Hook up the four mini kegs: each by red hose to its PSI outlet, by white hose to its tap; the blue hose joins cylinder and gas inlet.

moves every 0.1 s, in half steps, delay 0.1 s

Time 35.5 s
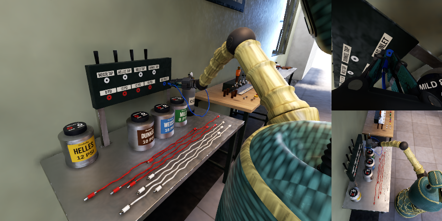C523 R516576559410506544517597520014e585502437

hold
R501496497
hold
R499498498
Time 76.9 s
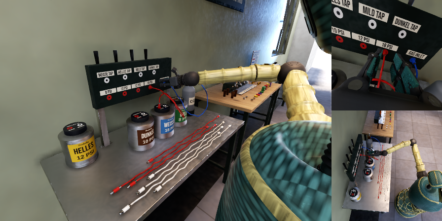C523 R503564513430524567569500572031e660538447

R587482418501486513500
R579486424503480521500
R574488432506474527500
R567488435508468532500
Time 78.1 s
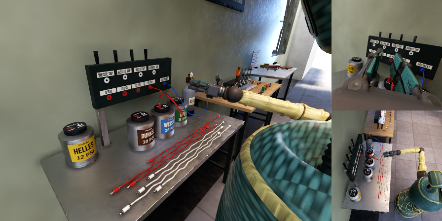C523 R543558474406480527527507596031e708592416

R508556432527460508500
R481584433530460500500
R458600436528462489500
R448608439526464481500
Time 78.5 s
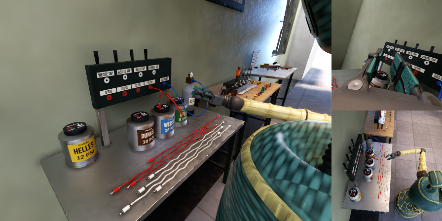C523 R545569460404473498501490600031e710593413

R446612439524466473500
R446612439520466466500
R447612440517468461500
R447612440513468461500
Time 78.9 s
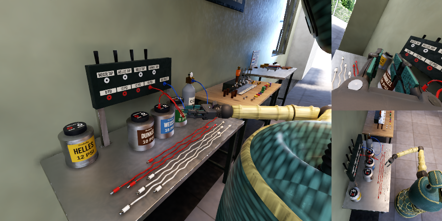C523 R534592448405492471473476593031e701583424

R448610439507468464500
R449608441503470464500
R448606444499472466500
R447604445495472471500e373458572
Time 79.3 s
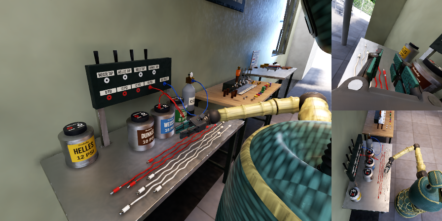C523 R522616435416519450447482583031e684571440

R440594462494474476524e369474568
R433578487494480481500
R422558516495486487500
R411540542
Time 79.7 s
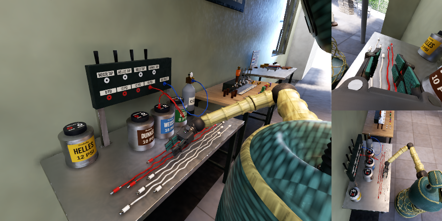C523 R509636428431530434430497572052e656565455

R413528550
R427526542e419516519
R448526526e445518512
R469522510e472516507
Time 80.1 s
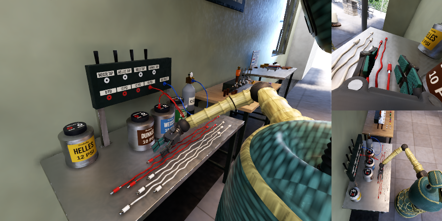C523 R492644437434531431428500569055e633566462

R487512501e486512503
R496504497e494504501
hold
R500498500500500500500
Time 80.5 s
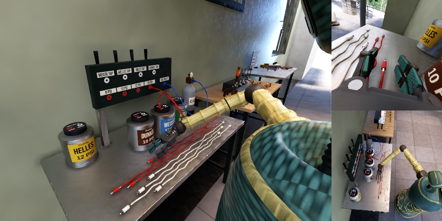C523 R487648438434531432428499569055e628568463

hold
hold
R491506491500500500465
R482514485500498500500
R483520486
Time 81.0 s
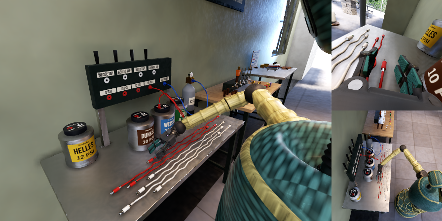C523 R487648437434531432428499569054e628569463

R491522491
R496520493
R496518493
R495512496
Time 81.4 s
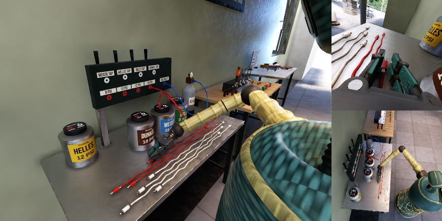C523 R484652435434530431427500569020e624571464

hold
R499502498502500499500
R499502498502500499490
R499502498500500500490
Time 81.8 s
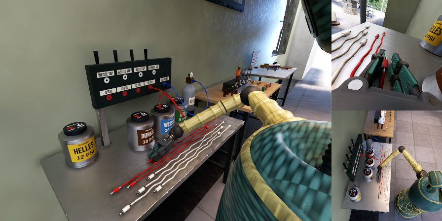C523 R484653435435531431427500569020e623571464

R497502499500500500483
hold
hold
hold
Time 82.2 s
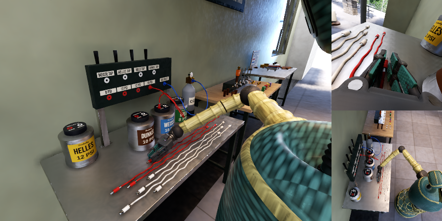C523 R484653435435531431427500568014e623571464

R502492499
R507480496e521494497
R526466490
R551462481
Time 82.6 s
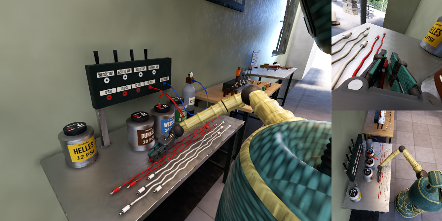C523 R485651434435531431427500569014e624571464

R581466469
R606472460
R617474456500498500500
R616472454504496498500e623492457
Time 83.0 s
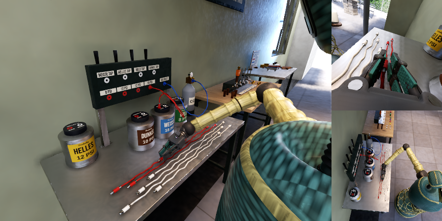C523 R504644427434531432428499569014e642566459

R594456455510488497500
R567436456518480495500
R533416461527472494500e523446480
R511400466533468493500e496434489
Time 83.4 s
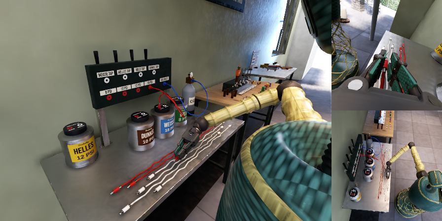C523 R522633418441539429422495562014e664562451

R499386469538464495500e477412492
R492374468542464497500e464396488
R486368467544464501500e461390483
R486370467545466503500e464392476
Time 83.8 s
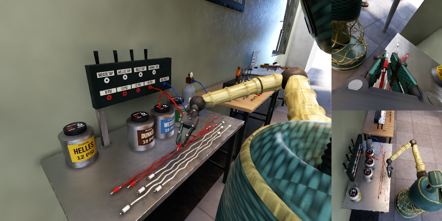C523 R521609411460561431409482538014e661544448

R480378477547468506500e464394472
R471390493548472508500e460400469
R454414523548474508500e447410474
R437438555550476507500e431420479
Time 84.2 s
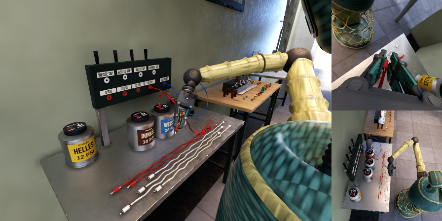C523 R516583408470581449405470508014e654522442

R423456579551478506500e420426483
R415466595553480505500e412432482
R412472601554480502500e406436479
R411474604555478500500e402440476
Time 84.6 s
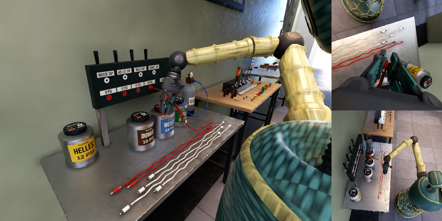C523 R500574426474594477407470480014e637506439

R411472604554476495500e397444475
R413472603553476493500e393450472
R418490596550478491500e398464476
R427512586542480493500e406482483
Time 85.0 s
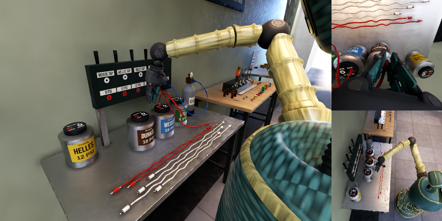C523 R482568448480598509412486455014e615495434

R438544571531486494500e420500496
R450574555519492497500e432518510
R460582543509496500500e443528518
R462574539e452532520
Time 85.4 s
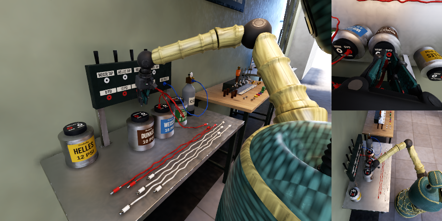C523 R470579462483595526416500446014e597494433

R469550531e460526515
R476526522500500500500e473518508
R486510512e484510504
hold
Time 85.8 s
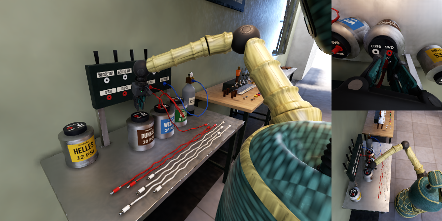C523 R463588468483595526416500445014e588500437

hold
hold
hold
R496512497
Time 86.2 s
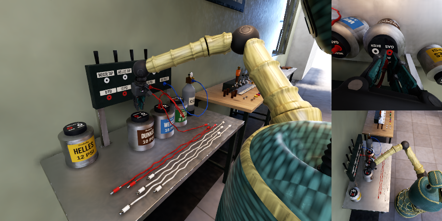C523 R463588468483595526416500445014e588500437

R492524493502500499500
R489530492
R492526493
R495520496
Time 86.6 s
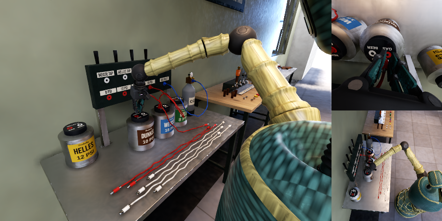C523 R461593467483595527416501445014e585501437

R499516498e494510506
R499514498e497510506
R500512500
R500510500
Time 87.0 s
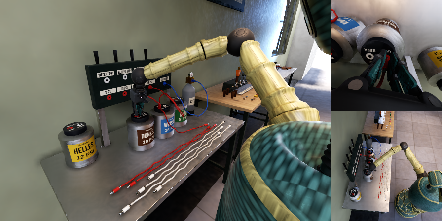C523 R461597467483595527416501445014e584502438

R499510498
R499508498
R500506500499500498500
R500506500
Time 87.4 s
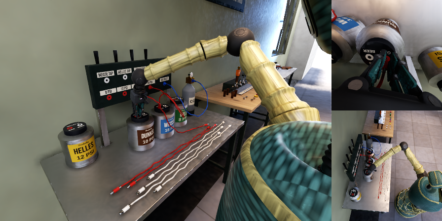C523 R461598467483595527416501446014e583502438

hold
R500508500
R500518500498500496500
R501528502495500496500
R501536502494500494500
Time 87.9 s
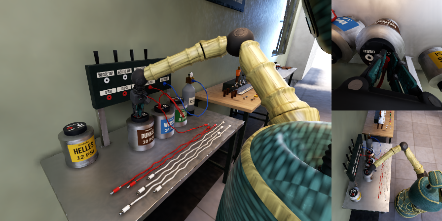C523 R461599467483595527416501445014e583503438

R502538504494500494500
R502544504e488526516
R502548504492502493500e489528517
R502538504489502492500
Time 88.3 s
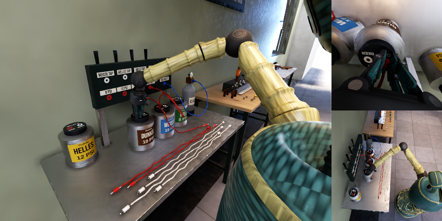C523 R461601467484595527416501446014e582504438

R502538504488500491500
hold
hold
R501524502495500496500
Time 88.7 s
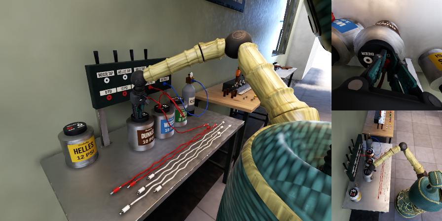C523 R461601467485596524416500446014e582505439

R500510500498500496500
R500502500499500498500
R500496500500500500500
hold
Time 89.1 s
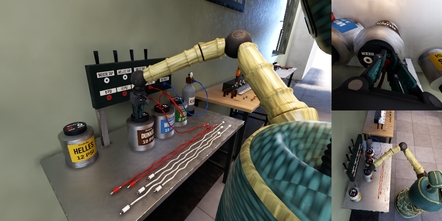C523 R461601467485596524416500446014e582504439

R500496500500500500518
hold
hold
hold
R501498497
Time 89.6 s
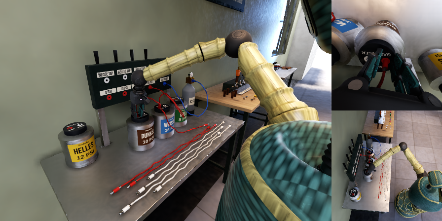C523 R461600467485596524416500446032e582504439

R504490495
R510478490
R517458481e527482492
R525438475e539474488
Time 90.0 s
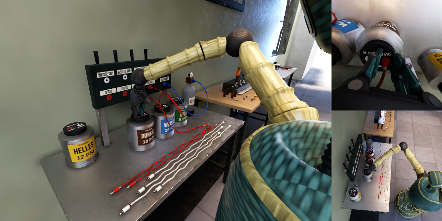C523 R462598466485596524416500446032e584503438

R530416472e545466482
R534402470e548460476
R540400464502498495500e546458472
R550410454502494487500e540458469
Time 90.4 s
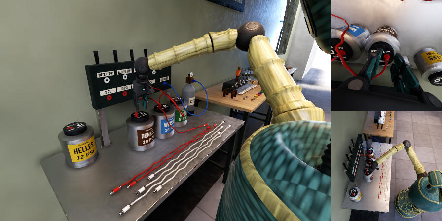C523 R468581460485596524416500446032e593496434

R566436441504488477500e533458466
R579462429505484468500e528460464
R591480417506480460500e524460461
R599490411505478459500e522462461
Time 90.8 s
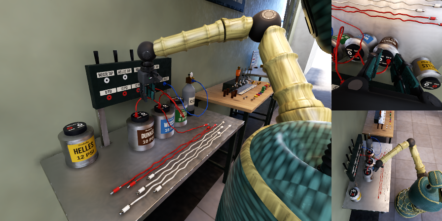C523 R482567448496596526422514439032e602487427

R601494410505480459500e522464461
R602496412505482459500e517464461
R600500417503484460500e517468461
R598504430504484461500e518474467
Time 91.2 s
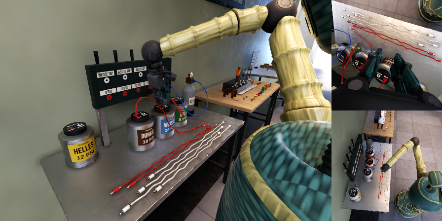C523 R503565429520593531439537430032e607479418

R596516463503484464500e518488483
R591532503501486465500e520502503
R586548544500488468500e519518522
R583560571501488470500e519530535
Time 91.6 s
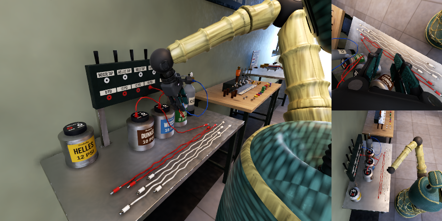C523 R523568420538585537459551425032e612476414

R580564584501488472500e522536540
R580566586501488472500e522538540
R578566587499488473500e524540539
R578568587499488473500e526540538
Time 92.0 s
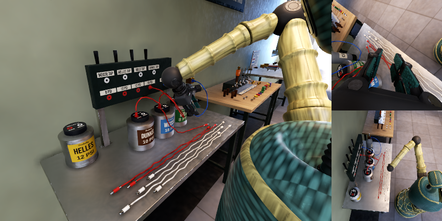C523 R541581437551575541477558422032e618483422

R580568586497486474500e527542537
R580566586497484474500e527542537
R578564587494484473500e526540534
R578566587493482472500e521540530
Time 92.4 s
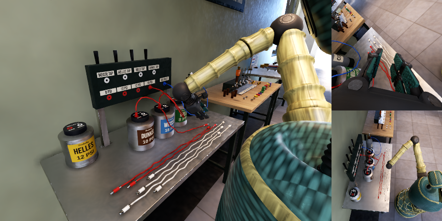C523 R558595455560566545496559419032e624492430

R578566587491480471500e517538527
R580566586490480469500e513536527
R580566586489478467500e507534526
R578566587487474464500e502532524
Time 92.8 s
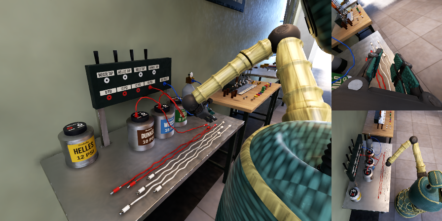C523 R575609474567556548518551416032e629500436

R578566587484472463500e494530522
R580566586483470461500e489528522
R578566587483468461500e485528522
R576564588482466460524e480530522
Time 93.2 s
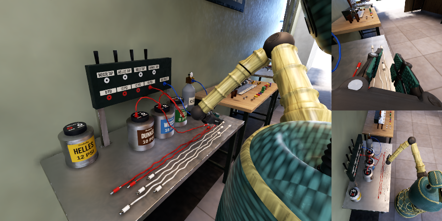C523 R592623492570544556546532417032e628507441

R560560588482472464500e471532525
R537554587485480469500e458538528
R498542588487496477500e438546532
R462532588492512486500e419556536
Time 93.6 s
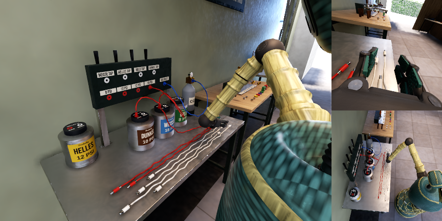C523 R605636511569534564566508425056e622514447

R429522587496526493500e406566536
R413520582499532498500e400576535
R418524571500528500500e408576528
R435526556500520500500e425570521
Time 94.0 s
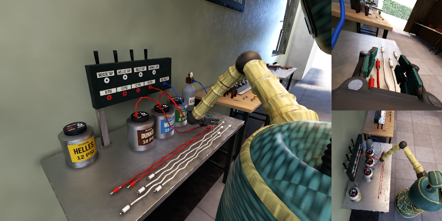C523 R593642529581531550553500415056e603528455

R459524537501512502500
R476520518501504502500
R489510506
R496502502
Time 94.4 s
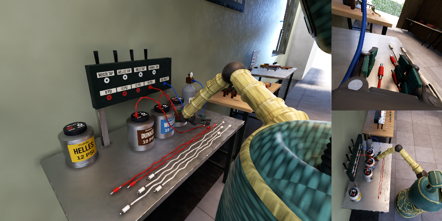C523 R583647538586531540543500410056e591539458

hold
hold
R499506498500492500464
R497514499500486500500
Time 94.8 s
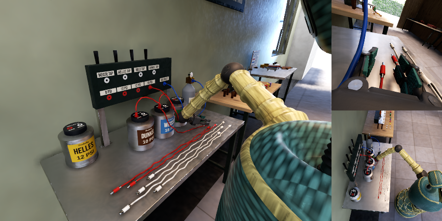C523 R583648539585532541543500410056e590540458

R499518498500488500500
R500520500
R500520500500498500500
R499518498500498500509e498516505
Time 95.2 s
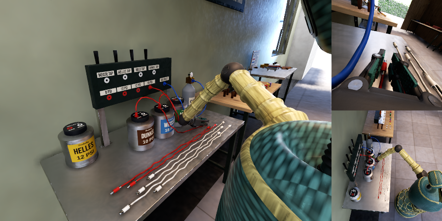C523 R582651539582532547550500413020e590540458

R499508498
R500502500500500500500
hold
hold
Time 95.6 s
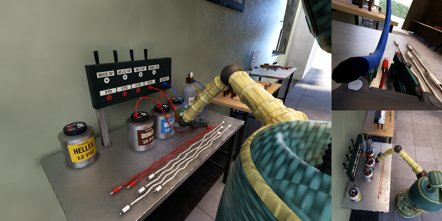C523 R582654538582531548550500414029e590542459

hold
hold
hold
hold
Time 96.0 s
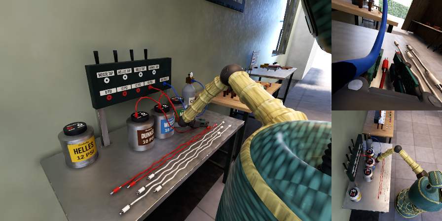C523 R582654539582531548550500414029e590542459

hold
R502502499500500500490
R502502499500500500490
R500502500500500500473
hold
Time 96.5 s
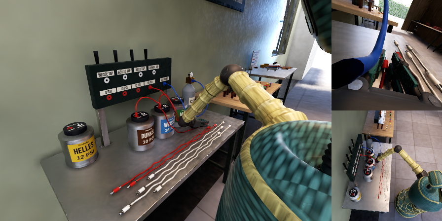C523 R582654538582531548550500414019e590542459

hold
hold
hold
hold
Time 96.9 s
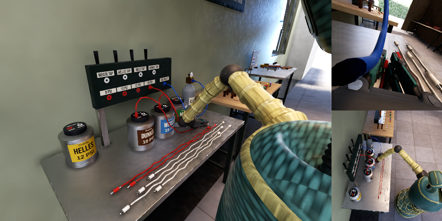C523 R582654539582531548550500414014e589542459

R501492497
R504480491
R512464475501492502500
R522456453500486500500e546438484
R536458425500478500500e565424478
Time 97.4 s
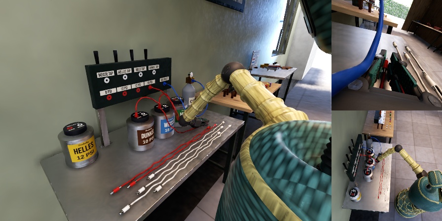C523 R583650536581531550552500415014e592537457

R543464403500472500500e569420471
R529462395499472498500e552422467
R509454397495476496500e535428465
R479442404493482492500e509430463
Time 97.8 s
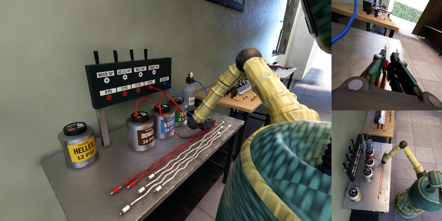C523 R590642518569531565568500427014e605520451

R453432412491488491500e489434460
R437424416491494491500e479434457
R429420418491496491500e472436454
R426420420489496492500e469438453
